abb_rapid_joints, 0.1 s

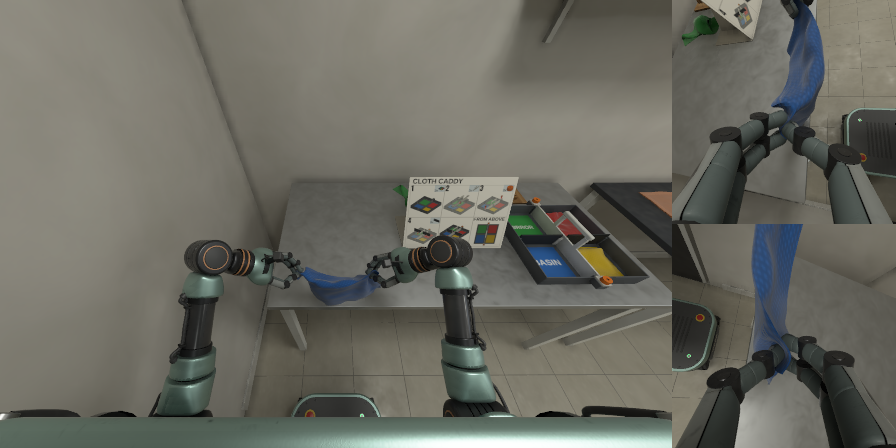R joints 2 2 117 38 -100 -2, 456 -109 1008, 22 58 -79, 92 15 37, 0, tips 0 -8 147, 12 5 148, -12 3 148. L joints -1 6 124 44 -98 17, 442 112 1039, 27 -61 -74, -96 -8 -28, 0, tips 0 6 145, 12 -5 146, -12 -4 147. Torso joints 836. Base. Head 0 49. Camera 132 0 1595, 66 0 -75, 0 -100 0
T_ROB_R: MoveAbsJ [2.1,1.9,117.0,37.9,-100.3,-2.3], vmax, fine, tool0;
T_ROB_R: g_MoveTo 0.0;
T_ROB_R: Set_thumb [0.0,-7.5,146.5];
T_ROB_R: Set_index [11.5,4.7,148.2];
T_ROB_R: Set_middle [-11.5,2.9,147.6];
T_ROB_L: MoveAbsJ [-0.6,6.2,123.9,44.2,-98.2,16.7], vmax, fine, tool0;
T_ROB_L: g_MoveTo 0.0;
T_ROB_L: Set_thumb [0.0,6.1,145.4];
T_ROB_L: Set_index [11.5,-4.9,146.5];
T_ROB_L: Set_middle [-11.5,-4.0,147.2];
Set_torso [835.9];
Set_base [0.0,0.0,0.0];
Set_head [0.0,48.6];

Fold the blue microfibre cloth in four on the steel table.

T_ROB_R: MoveAbsJ [-1.3,3.9,123.0,41.3,-101.9,5.0], vmax, fine, tool0;
T_ROB_R: Set_thumb [0.0,16.5,132.9];
T_ROB_R: Set_index [11.5,-15.8,137.6];
T_ROB_R: Set_middle [-11.5,-16.0,137.3];
T_ROB_L: MoveAbsJ [-1.2,6.3,128.9,44.6,-103.1,20.9], vmax, fine, tool0;
T_ROB_L: Set_thumb [0.0,-15.7,133.2];
T_ROB_L: Set_index [11.5,10.6,138.6];
T_ROB_L: Set_middle [-11.5,13.9,137.9];
Set_base [0.1,-0.1,0.0];
